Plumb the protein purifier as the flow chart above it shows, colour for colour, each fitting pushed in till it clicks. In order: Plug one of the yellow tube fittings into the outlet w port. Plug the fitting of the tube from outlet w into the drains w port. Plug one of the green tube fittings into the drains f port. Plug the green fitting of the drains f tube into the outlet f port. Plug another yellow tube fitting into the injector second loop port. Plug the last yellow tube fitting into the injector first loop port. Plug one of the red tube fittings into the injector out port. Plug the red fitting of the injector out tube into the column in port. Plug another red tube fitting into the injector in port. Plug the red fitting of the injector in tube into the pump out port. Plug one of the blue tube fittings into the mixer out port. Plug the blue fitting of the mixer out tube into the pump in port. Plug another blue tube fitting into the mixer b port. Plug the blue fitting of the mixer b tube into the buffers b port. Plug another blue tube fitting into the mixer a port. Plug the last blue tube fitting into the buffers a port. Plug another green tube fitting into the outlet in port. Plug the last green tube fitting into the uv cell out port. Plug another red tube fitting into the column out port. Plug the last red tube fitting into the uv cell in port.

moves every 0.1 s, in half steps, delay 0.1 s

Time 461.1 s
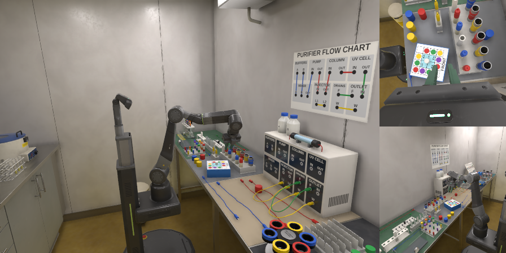C514 R559626605489587549598500521026e476562602

B500485500
B500469500
B499455500
B499447500
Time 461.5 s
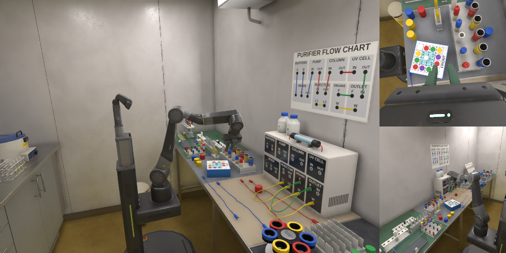C514 R561626598489587548598500521026e479562590

B499446500
B500450500
B500460500
B500474500
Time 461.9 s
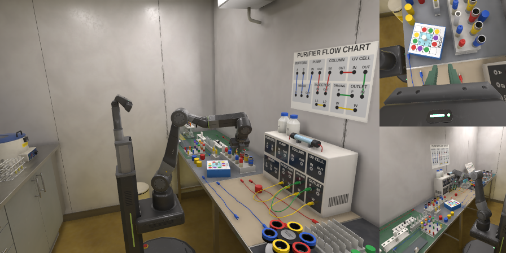C514 R567626575489587549598500521026e485562570

hold
hold
R499500504 B500500500
R506510502
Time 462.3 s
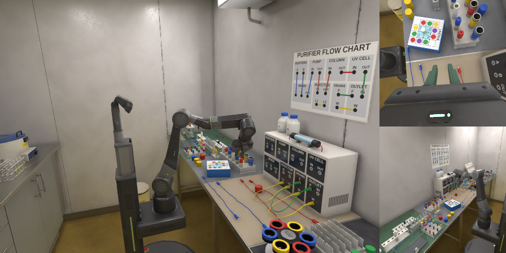C514 R568626572489587549598500521026e485562568

R514524502
R522544510
R525564513500498500500
R523582508
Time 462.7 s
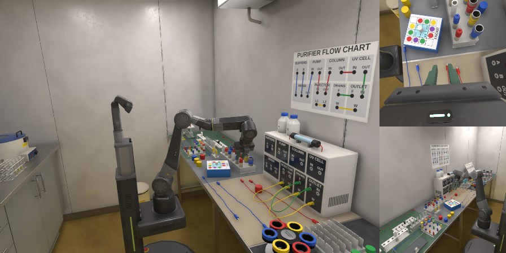C514 R572632572489587549598500521026e489564567

R515590506
R505582504
R499564502
R498538499
